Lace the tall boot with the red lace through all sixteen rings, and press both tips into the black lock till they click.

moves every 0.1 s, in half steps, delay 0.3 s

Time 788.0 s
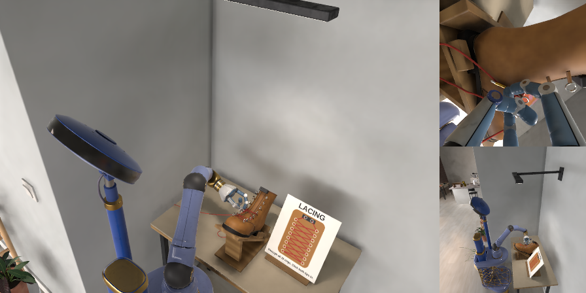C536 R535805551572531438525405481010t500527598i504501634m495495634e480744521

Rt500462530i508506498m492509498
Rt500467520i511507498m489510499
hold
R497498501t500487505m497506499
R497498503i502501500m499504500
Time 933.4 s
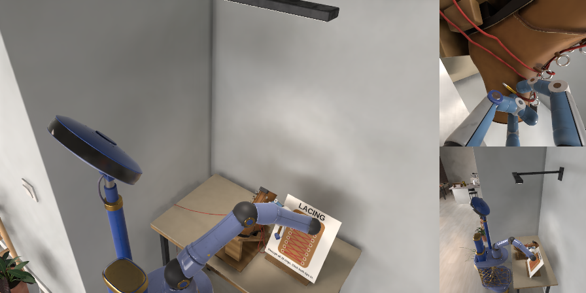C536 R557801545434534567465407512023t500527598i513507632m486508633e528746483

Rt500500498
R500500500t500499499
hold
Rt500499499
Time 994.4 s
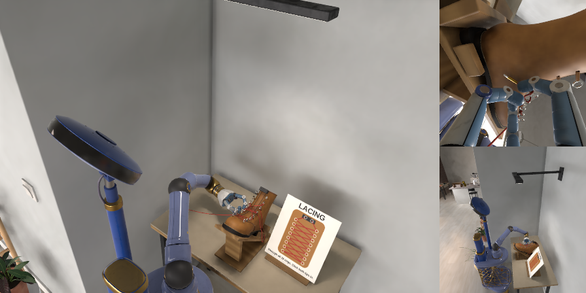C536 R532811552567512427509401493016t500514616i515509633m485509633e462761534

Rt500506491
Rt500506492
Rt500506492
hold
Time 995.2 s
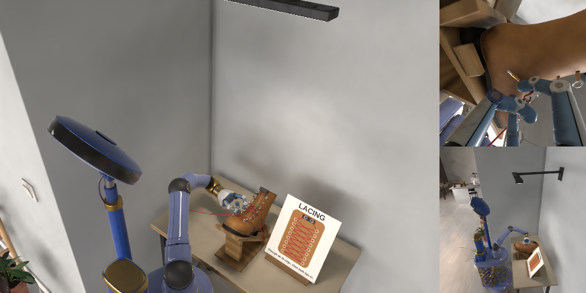C536 R533811552567512427509401493025t500527599i515509633m485509633e463762534

R506502492
Rt500499499
Rt500499499
hold
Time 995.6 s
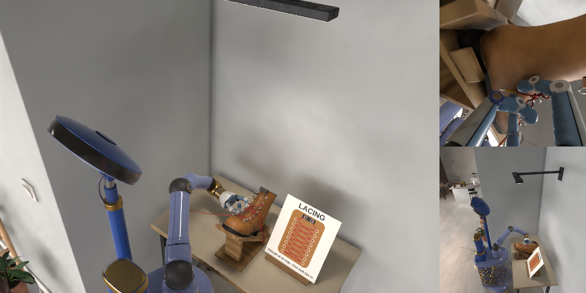C536 R535813550567512427509401493026t500528600i515509633m485509633e463761534

Rt500499498
Rt500500499
R503500499
R503500497
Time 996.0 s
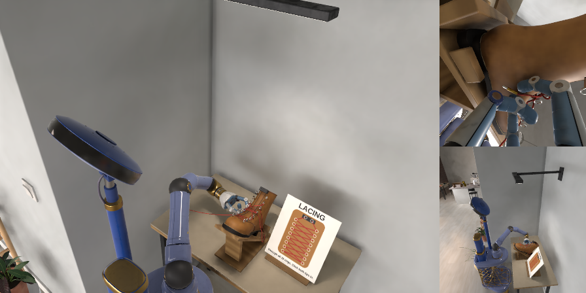C536 R535813550567512427509401493025t500527598i515509633m485509633e463761534

R503500497t500500501
R503498497t500501502
hold
R502500496t500500498
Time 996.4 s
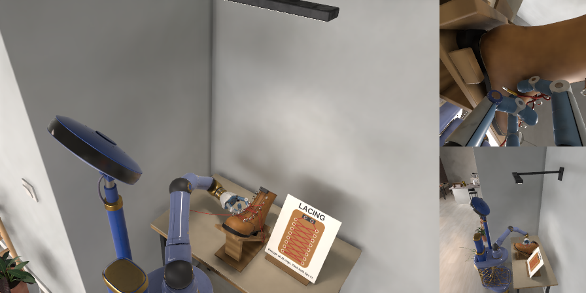C536 R535813549567512427509401493025t500527598i515509633m485509633e463761534

R502500495t500499499
R500500500
Rt500499500
hold
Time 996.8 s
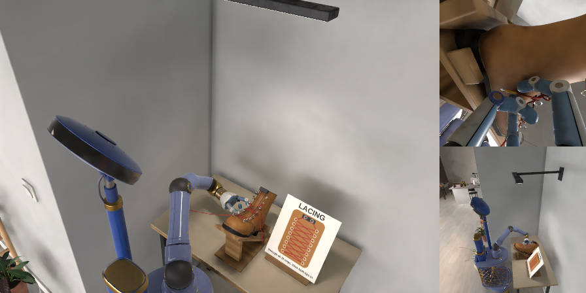C536 R535813549567512427509401493025t500527598i515508632m485509632e463761534

hold
Rt500501500
Rt500501501
Rt500501502
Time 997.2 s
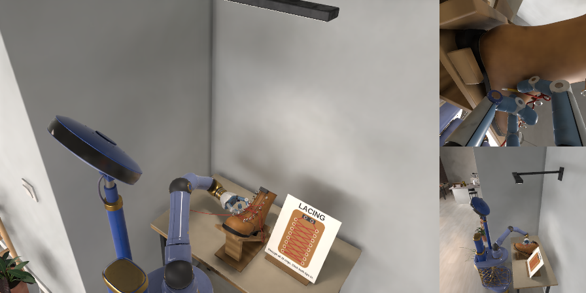C536 R535813549567512427509401493025t500527598i515508632m485509632e463761534

hold
Rt500499498
Rt500499499
Rt500499499
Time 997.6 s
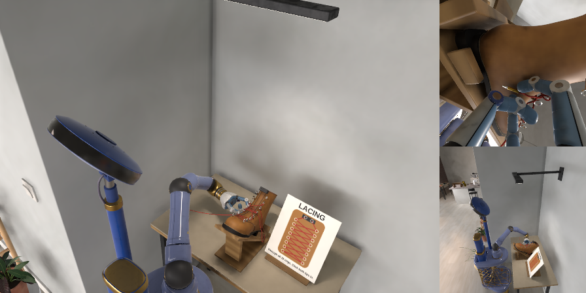C536 R535813549567512427509401493025t500528600i515508632m485509632e463761534

Rt500500499
Rt500500499
Rt500501500
R500498500502502501500
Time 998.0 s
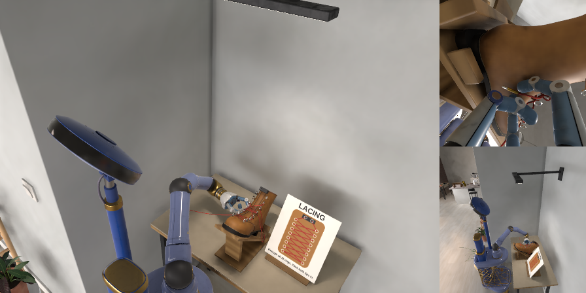C536 R535813549567512427509401493025t500527598i515508632m485509632e463761534

R497498501t500500502
Rt500500502
R500500500
R503500499t500500498
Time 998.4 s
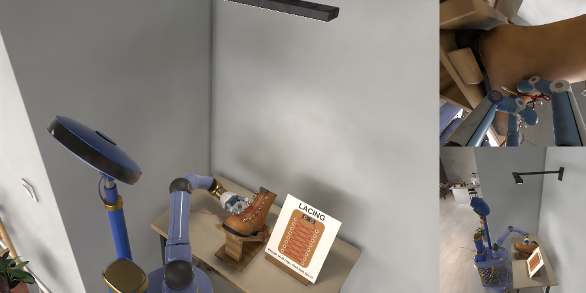C536 R535812549567512426510401492025t500527598i515509632m485509632e464761534

R503500497t500499498
hold
hold
hold
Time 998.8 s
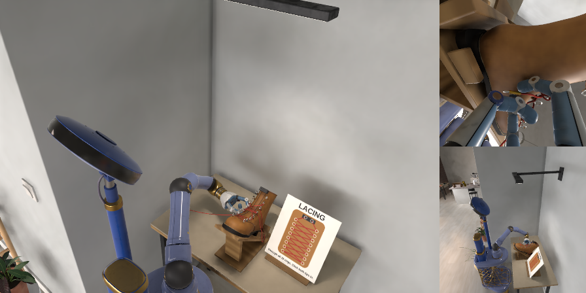C536 R535813549567512427510401492025t500527598i515508632m485509632e464761534

Rt500501500
Rt500501501
hold
Rt500501502
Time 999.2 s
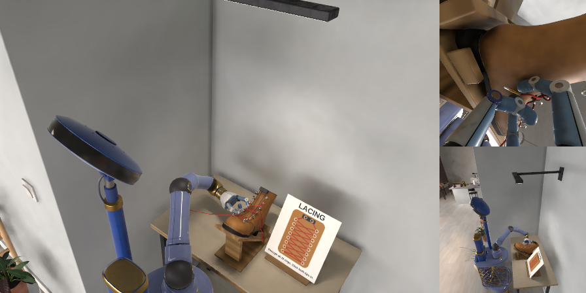C536 R535813549567512427510401492025t500527598i515508632m485509632e464761534

hold
Rt500499498i496498501m503498501
Rt500499499
Ri497498501
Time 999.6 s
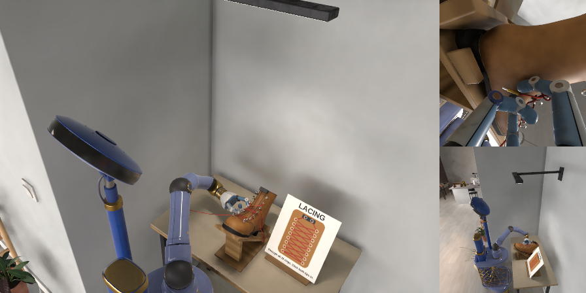C536 R535813549567512426510401492025t500528600i515508632m485509632e464761534

Rt500500499i500500501m501500501
Rt500500499m499500501
Ri502501502m498501502
Rt500500501i502500502m497501502
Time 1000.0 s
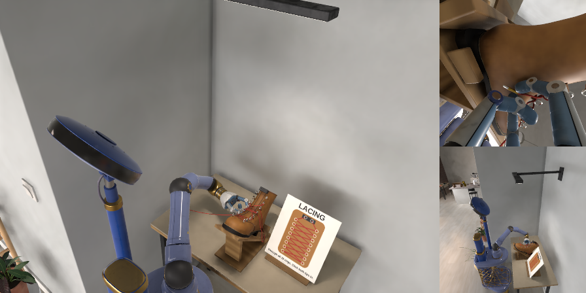C536 R535812549567512426510401492020t500527598i512507633m488507633e464761534

hold
hold
hold
Rt500500499i496498501m504498501
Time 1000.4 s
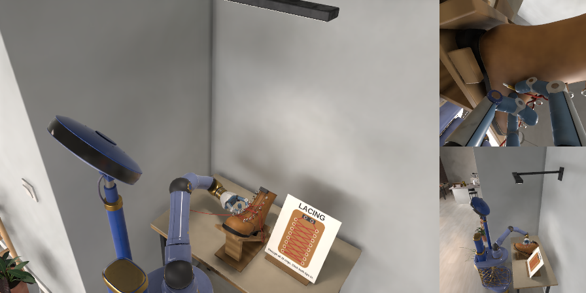C536 R535812549567512426510401492020t500527598i512507633m487507633e464761534

hold
hold
Ri500500501m500500501
Ri502501502m498501502
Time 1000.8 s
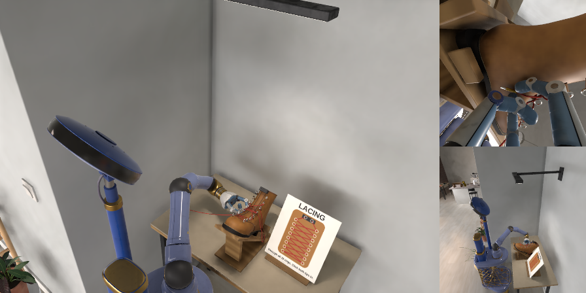C536 R535812549567512427510401492016t500527598i509505634m490505634e464761534

Ri503501502m497502502
Rt500500501i504501502m496501502
hold
hold
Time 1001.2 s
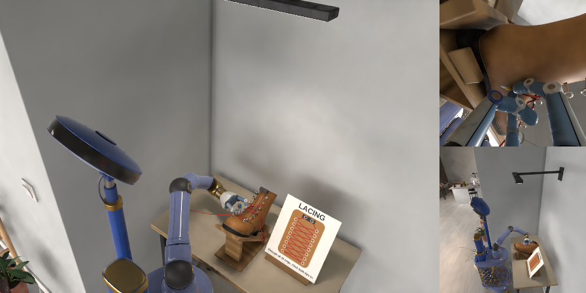C536 R535812549567512427510401492015t500527598i508505634m491505634e464761534

Rt500501501i496498500m504498500
Rt500500499i495498499
hold
Ri498499499m502500501
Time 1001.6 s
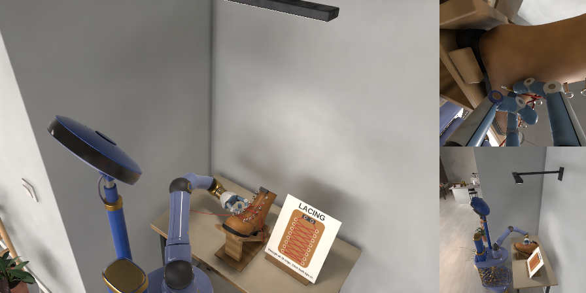C536 R535812549567512426510401492015t500527599i508504634m491505634e464761534

R503500497i498500499m501500501
hold
hold
Rt500500501m500501501
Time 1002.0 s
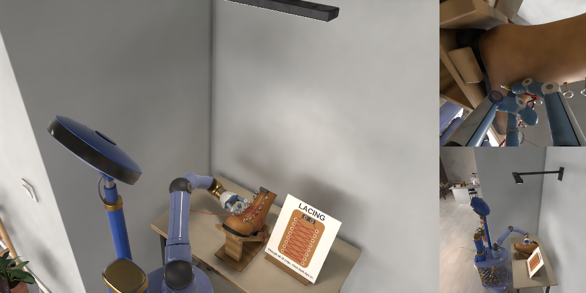C536 R535812549567512426510401492013t500527598i507503634m491504634e464761534

Rt500500502
Rt500501502
Rm499500501
Rt500500498i498501500m499500502
Rt500499499
R501500498t500499499
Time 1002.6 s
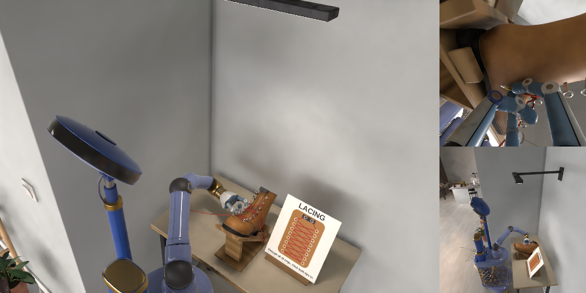C536 R535812549567512426510401492014t500527600i507503634m491504634e464761534

R499498502t500499499m498500502
R498496504t500500499
R495494506t500501500i498500499m499501501
R492494507i498499500
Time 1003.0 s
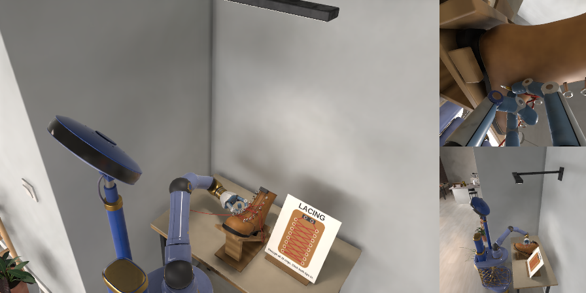C536 R535812549567512426510401492014t500527598i507504635m491504635e464761534

R492494507t500500502m501501500
Rt500500502
R499498502i498499500
Rt500500498m500500501
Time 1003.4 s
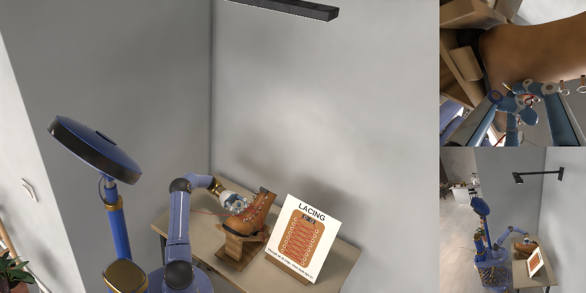C536 R534811551567513426510401492015t500528598i506504635m489504636e463761534

Rt500499499
Ri497497500m504499500
Rt500499499i494496495m508498495
Rt500500499
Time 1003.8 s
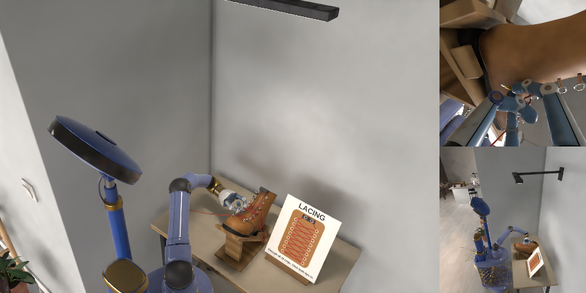C536 R534811551567512426510401492014t500527599i505504636m489504636e463761534

Rm506499496
Rt500501501i493499495m505500497
hold
Rt500501502i493500496
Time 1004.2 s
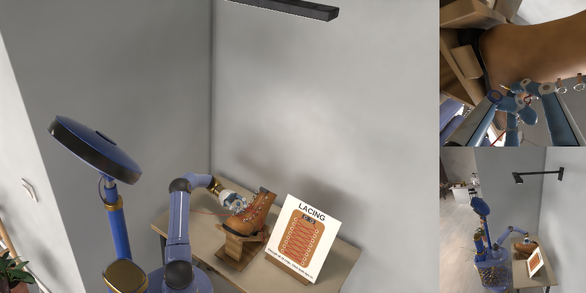C536 R534811551567512426510401492012t500527597i505501635m491503635e463761534

Rm505500498
hold
hold
R494490504507498508500
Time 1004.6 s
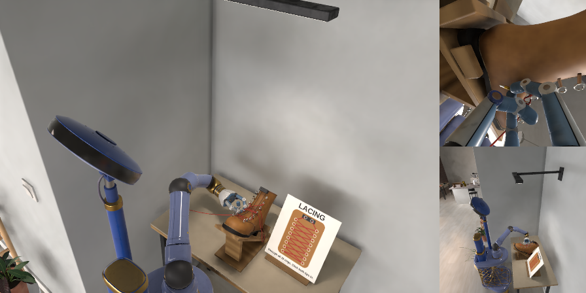C536 R534811551567512426510401492012t500528599i505501635m490503635e463761534

R486480507515494515500
R478468510524490524500
R476462514531488534500
R479454513536488536500
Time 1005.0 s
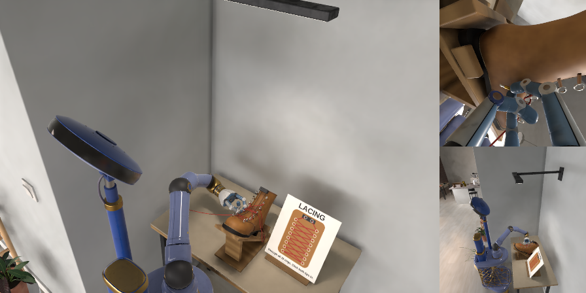C536 R533810552567518428513402488013t500528600i505501636m490503635e463757532

R483450508536488536500
R488446503538490537500
R494444499538492537500
R499440497538492537500
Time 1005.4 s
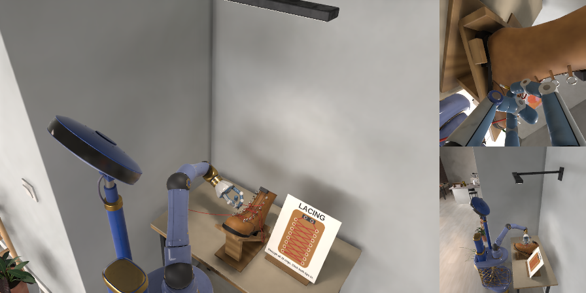C536 R528802555565548442537412469013t500528600i505501636m490503635e464739518

R500442496539492535500
R498436495539494535500
R499424493539496535500
R498412490538496532500
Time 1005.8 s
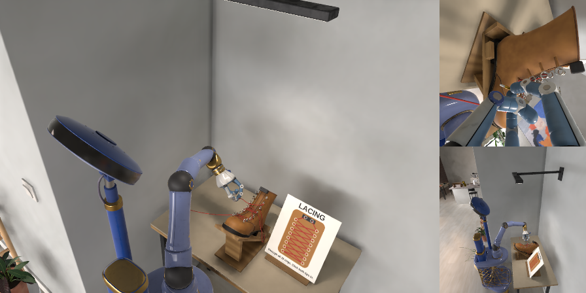C536 R526789555550580467562441449013t500528600i505501636m490503635e469726500

R497402488539496531500
R497396488539498531500
R497396488537498530500
R494398489534498522500
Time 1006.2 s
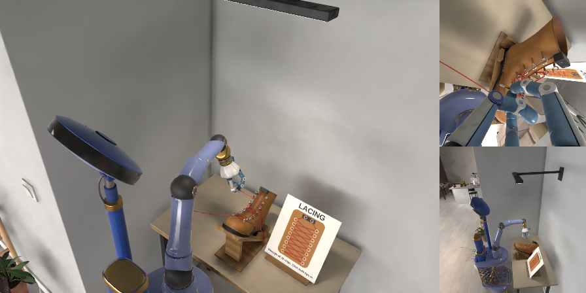C536 R525774554532594490574469440013t500528600i505501636m490503635e472719485

R491396487534498513500
R487398485530498501500
R484402486528500491500
R482400487526500485500
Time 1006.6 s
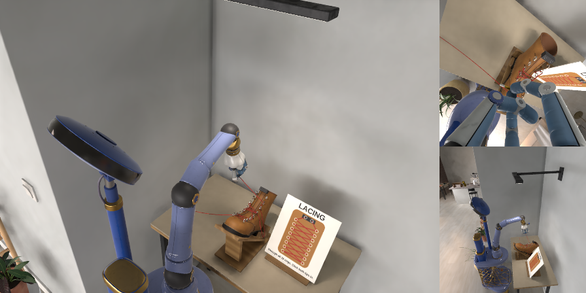C536 R523752552515597517578499438013t500528600i505501636m490503636e474717475

R482400486526500485500
R482400486526500485500
R482400486528500486500
R483400488529500484500
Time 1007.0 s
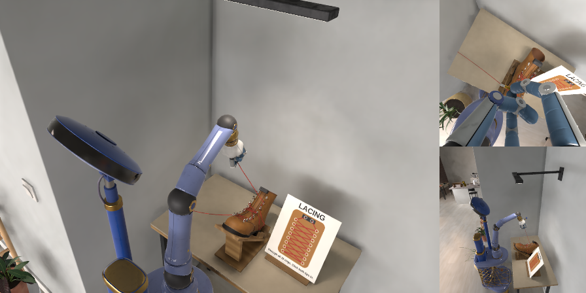C536 R520730550521590537579507439013t500528600i505501636m490503636e471716466

R483402488529500484500
R482402486533498484500
R483404484536498483500
R481402483539500482500
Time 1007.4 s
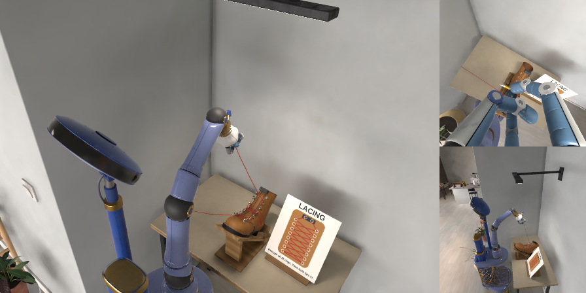C536 R516706547531576557580511441013t500528600i505501636m490503636e469715460

R481402485539500482500
R482402486539498482500
R484410486536498483500
R488426488529498484500
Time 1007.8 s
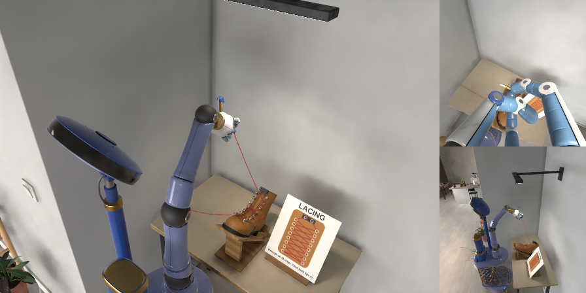C536 R512684544539554575582516445013t500528600i505502636m490503636e467715452

R493450492520500489500
R497474497511500494500
hold
R499500502
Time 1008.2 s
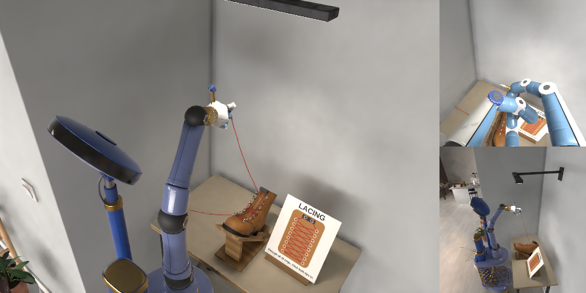C536 R509669541543534584584518450013t500528600i505502636m490503636e466716448

hold
hold
hold
hold
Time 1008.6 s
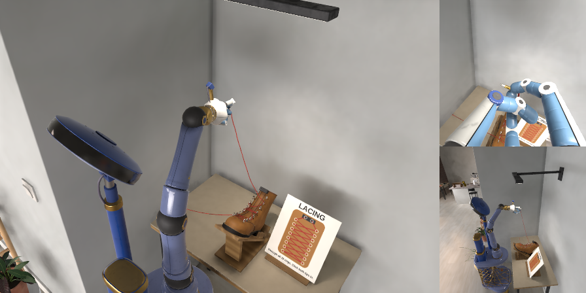C536 R509667541543531585585519450013t500528600i505502636m490503636e466716448

hold
hold
hold
hold
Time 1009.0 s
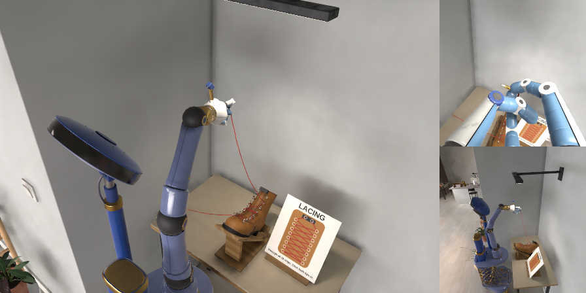C536 R509667541543531585585519450013t500528600i505502636m490503636e466716448

hold
hold
hold
hold
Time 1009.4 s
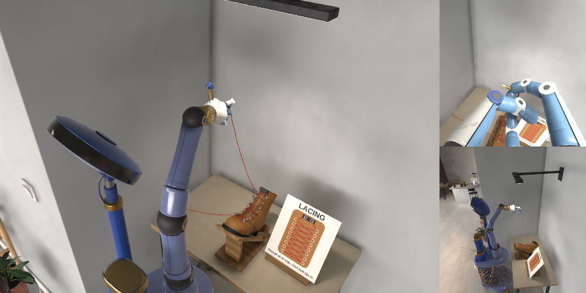C536 R509667541543531585585519450013t500528600i505502636m490503636e466716448

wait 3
R496490498507500499500
R491480500512498497500
R489478506514496498500
R487486520513496499500
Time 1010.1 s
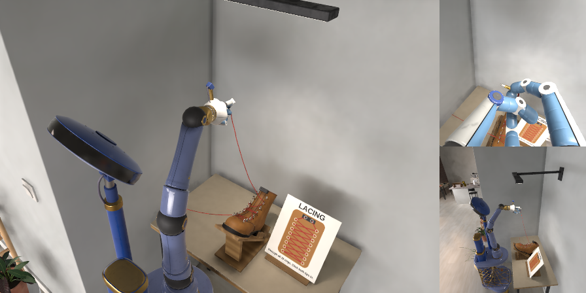C536 R509667541543530585585519450013t500528600i505502636m490503636e465716447

R484502550508494506500
R478518578503490512500
R477526595502488516500
R476530592502488516500
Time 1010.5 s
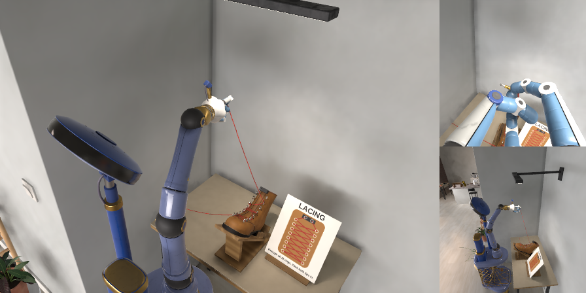C536 R506663544541522588586523454013t500528600i505502636m490503636e465716447

R479540585497488516500
R484556579491490516500
R493574560481494513500
R500588539473496512500
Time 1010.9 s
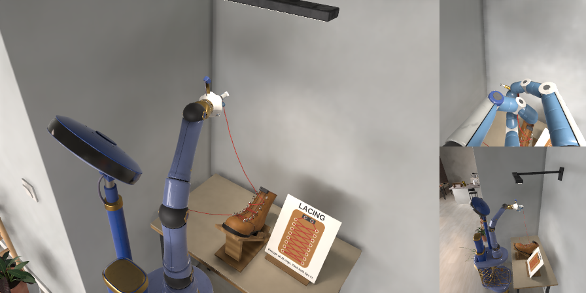C536 R501671566530527592586534462013t500528600i505502636m490503636e467715458

R504596526466498511500
R507598523465500510500
R507600523465500510500
R509600519465500510500
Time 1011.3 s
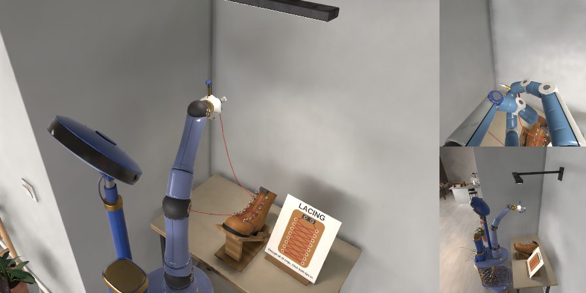C536 R500686575524542587584535459013t500528600i505502636m490503636e469715465

R512598512463500510500
R515596507463500510500
R518598499460500511500
R520600494460500511500
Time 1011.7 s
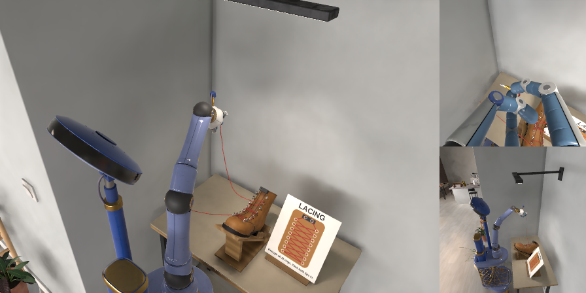C536 R502711580520568571582529450013t500528600i505502636m490503636e470716473

R523598493458502510500
R523598493458502510500
R522598495460500511500e511520558
R520594494463500510500
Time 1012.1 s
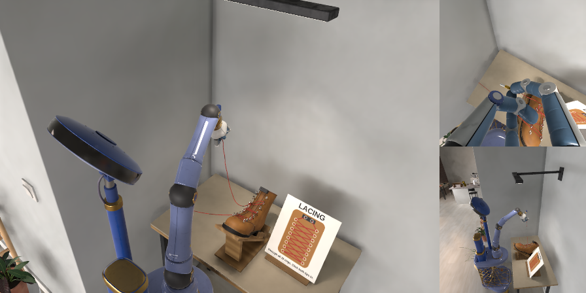C536 R505730579515584552580521444013t500528600i505502636m490503636e473719482

R513574495469500506500
R512550497478500505500
R506524496
hold
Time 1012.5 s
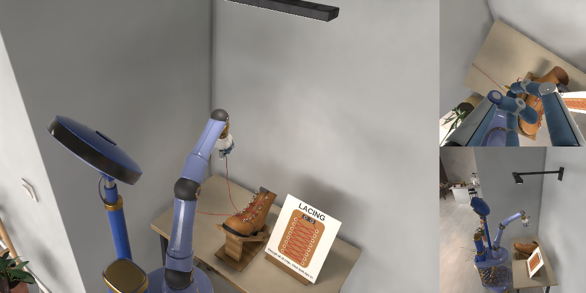C536 R509750577508596527579510439013t500528600i505502636m490503636e476723493

R500500500498500499500
hold
R500500500
hold
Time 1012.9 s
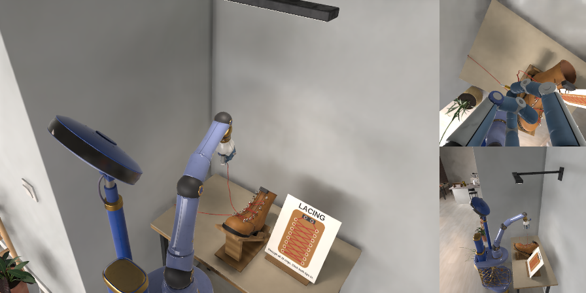C536 R510755576507598520578507438013t500528600i505502636m490503636e477724495

hold
hold
hold
hold
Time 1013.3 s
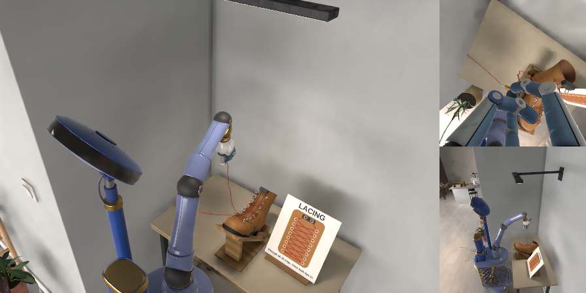C536 R510755576507598519578507438013t500528600i505502636m490503636e477724495

hold
hold
hold
hold
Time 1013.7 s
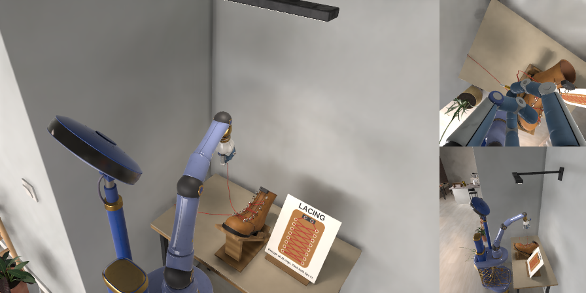C536 R511755576507598519578507438013t500528600i505502636m490503636e477724495

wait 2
R500500500
Re499484493
Re496474489
Re494470489
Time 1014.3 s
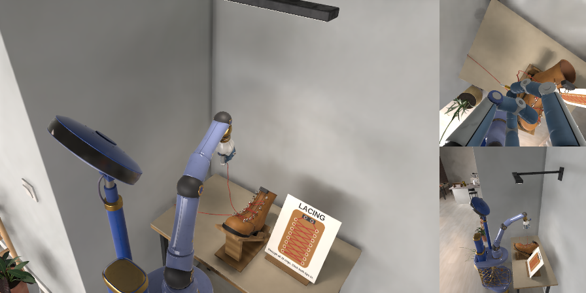C536 R510755576507598519578507438013t500528600i505502636m490503636e477724495

R500502500e496468489
Re497464488
Re495460487
Re494456489
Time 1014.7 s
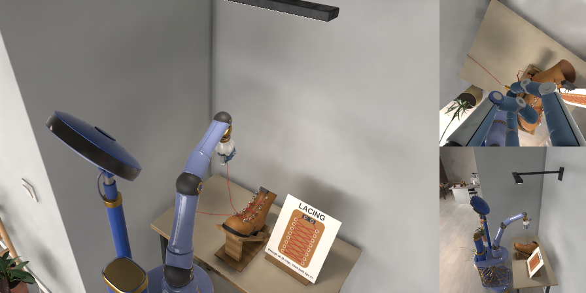C536 R511755576507598519578507438013t500528600i505502636m490503636e476718493

Re496454489
R501500498e496454489
Re495454491
Re497454492
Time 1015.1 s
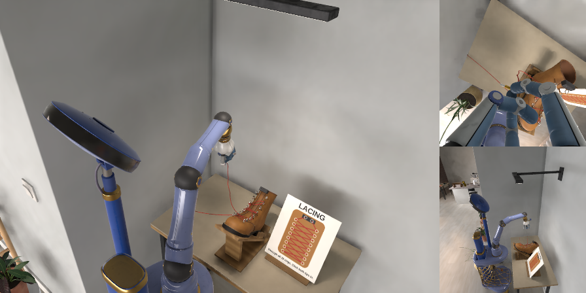C536 R511755576507598519578507438013t500528600i505502636m490503636e475709491

Re499454493
Re498454495
R498498499e497456497
Re499460497
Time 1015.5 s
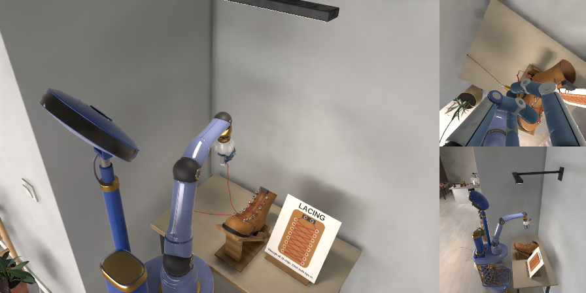C536 R511756576507598519578507438013t500528600i505502636m490503636e475699490

Re499464497
R501498498e498468499
Re498472499
Re500476500
